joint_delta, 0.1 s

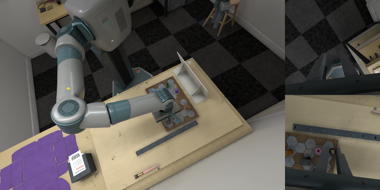R joints 102 36 -117 101 -97 68 -88, 662 -231 942, 19 -9 -98, -44 -90 0, 20. L joints 110 76 -118 102 93 -80 65, 519 538 976, 1 -1 -100, 64 -77 1, 42. Torso joints 742. Base. Camera 720 -364 1700, -34 22 -91, 77 63 -14

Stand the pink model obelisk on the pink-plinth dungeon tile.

R476444512472494498534480 L501500500501500499501500 B500500500
